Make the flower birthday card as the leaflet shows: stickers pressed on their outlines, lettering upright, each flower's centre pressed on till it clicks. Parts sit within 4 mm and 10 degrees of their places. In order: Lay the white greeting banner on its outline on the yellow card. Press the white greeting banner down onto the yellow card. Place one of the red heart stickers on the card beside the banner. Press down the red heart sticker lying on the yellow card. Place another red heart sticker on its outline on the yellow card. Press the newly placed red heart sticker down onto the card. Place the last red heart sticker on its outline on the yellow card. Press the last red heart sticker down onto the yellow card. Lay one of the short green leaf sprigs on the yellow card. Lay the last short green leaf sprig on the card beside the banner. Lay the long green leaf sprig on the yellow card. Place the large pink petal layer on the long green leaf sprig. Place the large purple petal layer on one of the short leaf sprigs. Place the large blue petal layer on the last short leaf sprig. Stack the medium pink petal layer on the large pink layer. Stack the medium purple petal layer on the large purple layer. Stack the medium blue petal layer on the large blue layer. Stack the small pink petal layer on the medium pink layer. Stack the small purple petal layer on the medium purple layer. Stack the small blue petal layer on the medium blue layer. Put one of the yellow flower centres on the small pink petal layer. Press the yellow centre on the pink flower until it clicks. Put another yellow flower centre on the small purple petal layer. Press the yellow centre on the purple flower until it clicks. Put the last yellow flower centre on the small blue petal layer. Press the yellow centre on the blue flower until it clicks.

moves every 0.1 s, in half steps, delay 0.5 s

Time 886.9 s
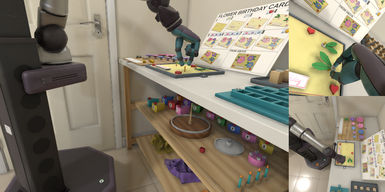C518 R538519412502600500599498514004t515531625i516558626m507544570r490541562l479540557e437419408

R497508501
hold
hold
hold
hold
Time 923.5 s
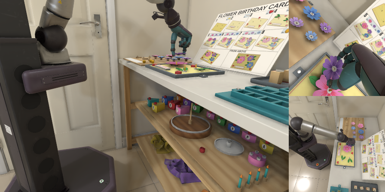C518 R543514459501600501584499554040t515509625i515582626m506544569r490541561l478540556e447422415

R521526433498516499500
R511520459
hold
hold
hold
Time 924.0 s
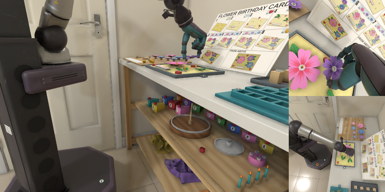C518 R551516434501600501593499538040t515509625i515582626m506544569r490541561l478540556e448425408

hold
hold
hold
hold
R497500503
hold
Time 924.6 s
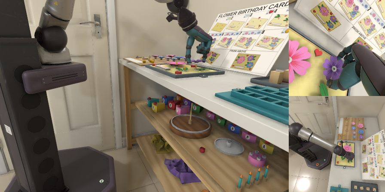C518 R553519428501600500594499534040t515509625i515582626m506544569r490541561l478540556e450426407

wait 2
R499500502
R501502503
R501506503
R500510500
R498512499
R498514499
R497512501
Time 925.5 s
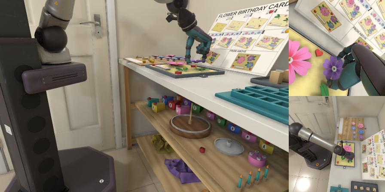C518 R553519429501600500594499534040t515509625i515582626m506544569r490541561l478540556e450426407

R497510501
hold
hold
hold
Rt501503500i500497500
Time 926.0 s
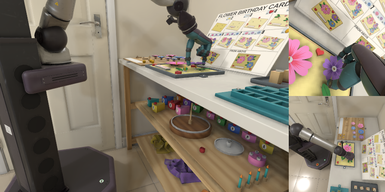C518 R553522429501600500594499534040t515509625i515582626m506544569r490541561l478540556e451427407

Rt500501500i500499500
Rt500499500i500501500
R498496499t500497500i500503500
Rt500495500i500505500
hold
Rt500498500i500504500m500500502r500500502l500500502
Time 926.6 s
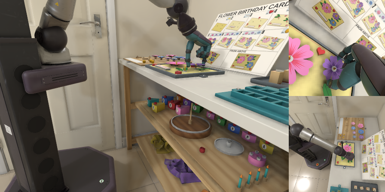C518 R553523429501600500594499534040t515508625i515583626m506544569r490541561l478540556e451427407

Rm500500504l501499502
Rm500500504r500500502l501499503
R497496501m500500503r500500502l500500502
R497494501r500500502l500500502
R497488501m500500501
R497482501r500499501
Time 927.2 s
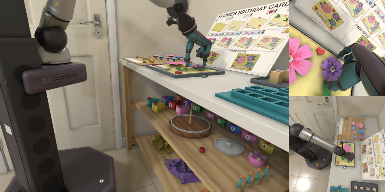C518 R553523429501600500594499534048t515503625i515589626m506543570r490541562l478540557e451427407

R498474499r500499501
R498468504
R496462518
R492462538
R490472563
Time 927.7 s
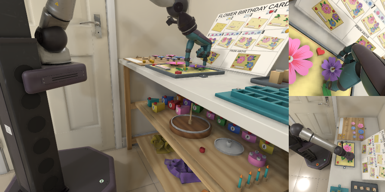C518 R553521429501600500594499534048t515504625i515589626m506543574r490541565l478539560e451427407

R488484587
R487494608
R488498621
R487498628
R490498631
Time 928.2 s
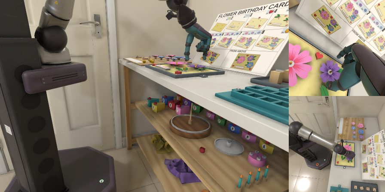C518 R552515433501600500594499534048t515504625i515589626m506543574r490540566l478539560e448424411

R493496630
R495498631
R497498632
R499498631
R502498630
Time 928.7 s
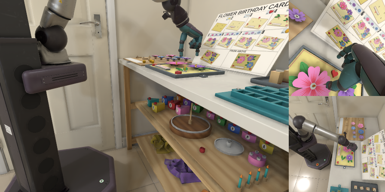C518 R550514457501600500594500534048t515504625i515589626m506543574r490540566l478539560e449422426

R504498631
R506498630
R507498628
R509504620e525542568
R508510611503500499500
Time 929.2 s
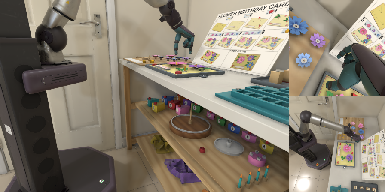C518 R550514485501600500594500534048t515504625i515589626m506543574r490540566l478539560e452424443

R509518589
R508524567
R503520538
R501510518
hold
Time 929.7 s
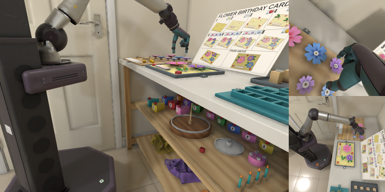C518 R552514513500600500594500534048t515504625i515589626m506543574r490540566l479539560e457432458

hold
hold
hold
hold
R500498496
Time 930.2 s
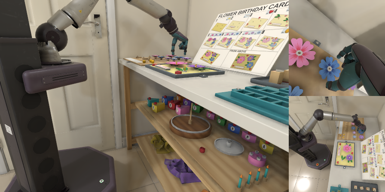C518 R554518524501600501594499534048t515504625i515589626m506543574r490540566l478539560e459437464

hold
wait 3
R497506501
R496512505
R496520505
R497522501
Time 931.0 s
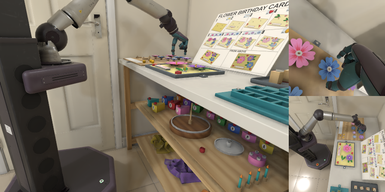C518 R554518524501600501594499534048t515504625i515589626m506543574r490540566l478539560e459437464

R498522499
R498518499
hold
hold
hold
hold
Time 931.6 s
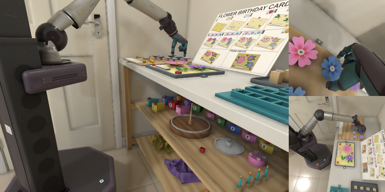C518 R554522524501600501594499534048t515504625i515589626m506543574r490540566l478539560e460438465

Rt500504500i500497500
hold
Rt500504500i500497500
Rt500504500i500497500
Ri500496500
Rt500503500
Rt500499500i500501500
Rt500503500i501497500m500500499r500500499l500500499
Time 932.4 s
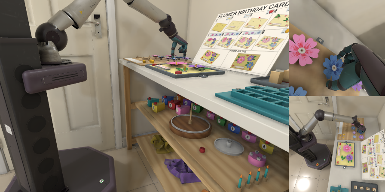C518 R554523525501600501594499534044t515507625i515587626m506543574r490540566l478539560e460439466

Rm500500497r500500497l501500497
hold
Rt500504500i500496500m500500497r500500497l501500497
Rm500500497r500501498l500501498
hold
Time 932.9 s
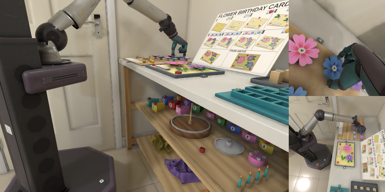C518 R554523525501600501594499534040t515509625i515585626m506543574r490540566l478539560e460439466

Rr500501499
hold
R499494497
R499488497
R498476499
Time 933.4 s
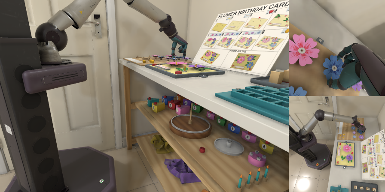C518 R554523525501600501594499534039t515510625i515584626m506543569r490541561l479540555e460439466

R497466497
R495456481
R494454460
R489462430
R486476407
R483488385
R482494372
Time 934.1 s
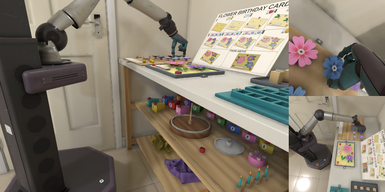C518 R553520524501600501594499534039t515510625i515584626m506543569r490541561l479540555e459437464

R479498364
R478498361
R478498361499500502500
R478498361t502504500
R480498362
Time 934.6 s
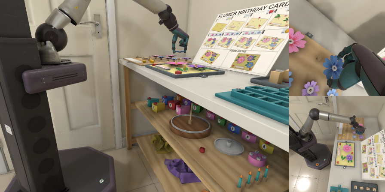C518 R551514507501600501594499534039t515510625i515584626m506543569r490541561l479540555e454427452

R478500361
R478500361
R478498361t499503500
R478498361e470494415
R480498362
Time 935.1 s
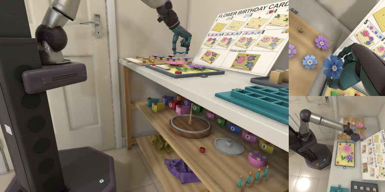C518 R547514477501600501594499534038t516510625i515584626m506543569r490541561l479540555e448421434

R480500362
R479500364
R480508371
R482516383
R485524406
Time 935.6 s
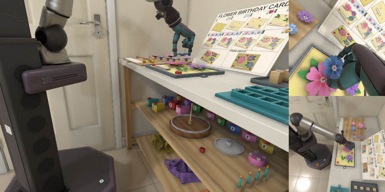C518 R542514448501600501594499534039t516510625i515584626m506543569r490541561l479540555e441419417

R488528429
R492520459
R495510481
R498502495
hold
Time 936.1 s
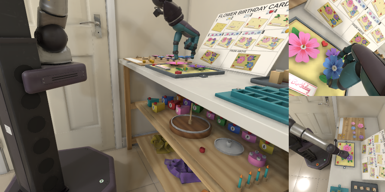C518 R538515420500600501594499534039t516510625i515584626m506543569r490541561l479540555e436420402

hold
hold
hold
R499498502
hold
hold
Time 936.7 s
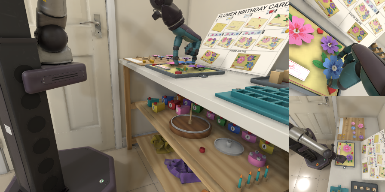C518 R537519413500600501594499534039t516510625i515584626m506543569r490541561l479540555e436422399

R499502502
R499506502
R499512502
R499516502
R499520502
R497524501
R497522501
R497518501
hold
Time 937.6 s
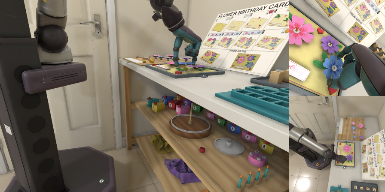C518 R537520413500600501594499534039t516510625i515584626m506543569r490541561l479540555e437422398

hold
hold
hold
Rt500502500i500498500
Rt501500500i500499500
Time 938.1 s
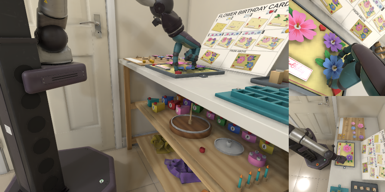C518 R537525413500600501594500534039t516510625i515583626m506543569r490541561l479540555e439424397

R500498500t500498500i500502500
Rt500496500i500505500
Rt499493500i500508500m500500501r500500501l500500501
R497498501i500506500m500500503r500500502l500500502
Rm500500504r500499503l500499503
Rm500500504r500499503
Rr500500502
R500496500r500500502l500500501
R500492500
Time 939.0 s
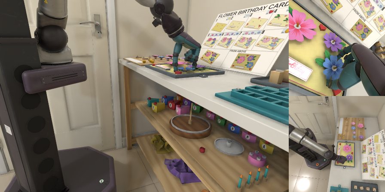C518 R537525413500600501594499534048t515504625i515590626m506543569r490541561l479540556e439424397

R500484500
R497478501
R497472501
R498464510500498500500
R501456529
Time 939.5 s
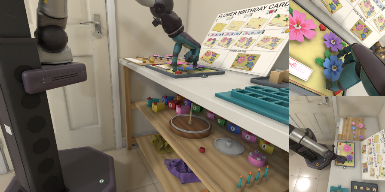C518 R537524413500600501594499534050t515502625i515592626m506543574r490540566l478539559e439424397

R501456553500496500500
R502466580498494499500
R503480602500494500500
R503490622500492500500
R506494631500492500500
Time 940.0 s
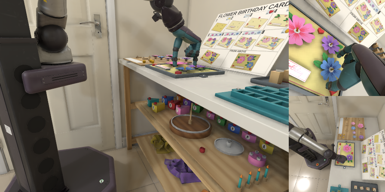C518 R537518415500600501594499535050t515502625i515592626m506543574r490540566l478539559e436421400

R504498635501492498500
R505498638501492498500
R503498637500490500500
R506498636500490500500
R504498635500492500500
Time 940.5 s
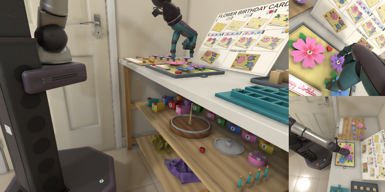C518 R538514436500600500592500539050t515502625i515592626m506543574r490540566l478539559e438419410

R504500635501492498500
R503498637501492498500
R504498635501492498500
R504498635500492500500
R504498635500492500500
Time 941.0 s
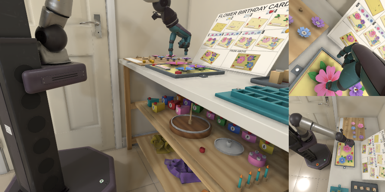C518 R540514466500600500589500545050t515502625i515592626m506543574r490540566l478539559e444419424

R504498635500490500500
R504498635501490498500
R502498634501492498500
R504498635501492498500
R504498635500492500500
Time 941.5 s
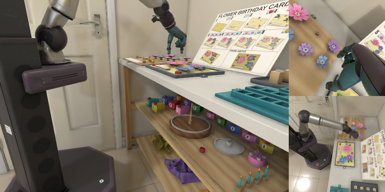C518 R542514495500600500586500550050t515502625i515592626m506543574r490540566l478539559e450423439

R504498631500492500500
R503500622501492498500
R501506603501492498500
R501518581
R501520553
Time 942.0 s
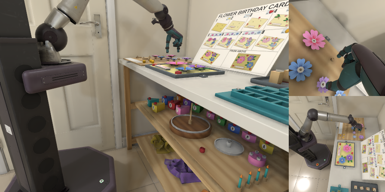C518 R543514524500600500583500556050t515502625i515592626m506543574r490540566l478539559e456431456

R501514529
hold
hold
hold
hold
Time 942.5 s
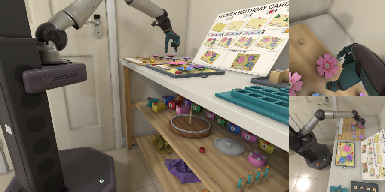C518 R544516546500600500580500560050t515502625i515592626m506543574r490540566l478539559e460441469

hold
R499498497
R500498496
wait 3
R498504499500498500500
R498512499
R498520499
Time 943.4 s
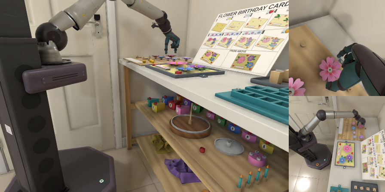C518 R544517547501600500580499560050t515502625i515592626m506543574r490540566l478539559e461442470

R498524499
R498522499
R498518499
hold
hold
hold
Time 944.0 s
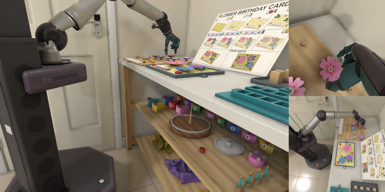C518 R544519547501600500580499561050t515502625i515592626m506543574r490540566l478539559e461443470

hold
Rt500504500i500496500
hold
hold
Rt500503500i500496500
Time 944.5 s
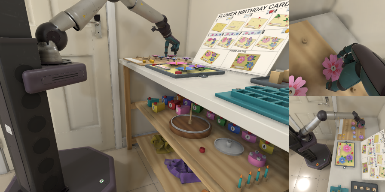C518 R544522547501600500580499561050t515502625i515592626m506543574r490540566l478539559e462444470

Rt500503500
Rt500503500i500496500
Rt500499500i500501500
Rt500503500i500497500m500500499r500500499
Rm500500497r500500497l501500498
Ri500496500
Rt500504500i500496500m500500497r500500497l501500497
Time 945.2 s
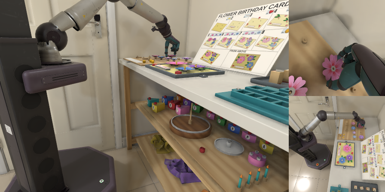C518 R544522547501600500580499561043t515507625i515586626m506543574r490540566l478539559e462444470

Rm500500497
Rr499501498l500501498
hold
hold
R498494499
R498488499
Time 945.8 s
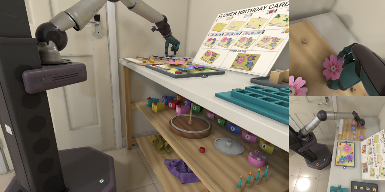C518 R544522547501600500580499561041t515508625i515585626m506543570r491540562l479539556e462444470

R498478499
R498468495
R498458479500504500500e493482482
R495454461500510500500
R494466434500516500500
R491482411500522500500
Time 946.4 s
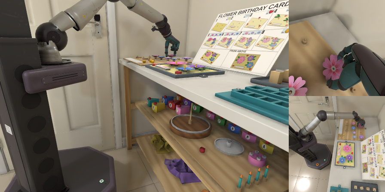C518 R544521547501600500580499561041t515508625i515585626m506543568r490541561l479540555e461443470

R492494389500526500500
R489496377500530500500
R487498370500532500500
R489498366500532500500
R489500366499532502500
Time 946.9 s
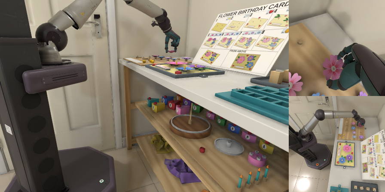C518 R543514540501600500583499555041t515508625i515585626m506543568r490541561l479540555e457436464

R489498366499532502500
R488498368499532502500
R489498366498534499500
R489500366498534499500
R488498368500532500500
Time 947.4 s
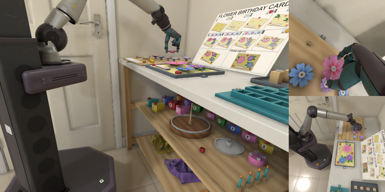C518 R541513513501600501593499536041t515508625i515585626m506543568r490541561l479540555e447424456

R486498367500532500500
R488500368499532502500
R489504377499530502500
R491508387500528500500
R490518408498524499500
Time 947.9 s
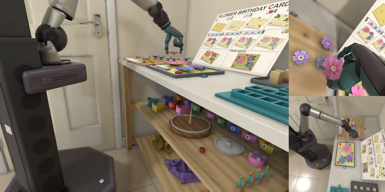C518 R539514485501600500599499511041t515508625i515585626m506543568r490541561l479540555e438418450

R491522431498518499500
R496518459
hold
R499502493
hold
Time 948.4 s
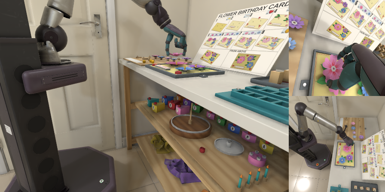C518 R537515458501600500599499489041t515508625i515585626m506543568r490541561l479540555e434416446

hold
hold
hold
R500504500
R499508502500502500500
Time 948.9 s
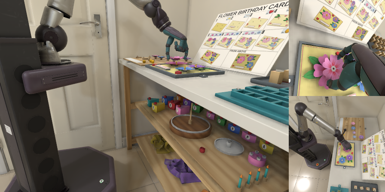C518 R536518451501600500599499483041t515508625i515585626m506543568r490541561l479540555e435416447

R499514502
R497516501
R498514499
R499510497
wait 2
R498500499
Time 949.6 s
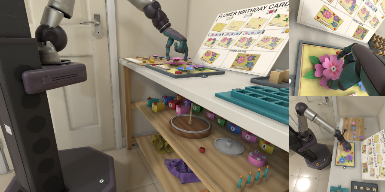C518 R536520452501600500598499482041t515508625i515585626m506543568r490541561l479540555e436417448

hold
hold
hold
Rt500503500
Rt500501500i500499500
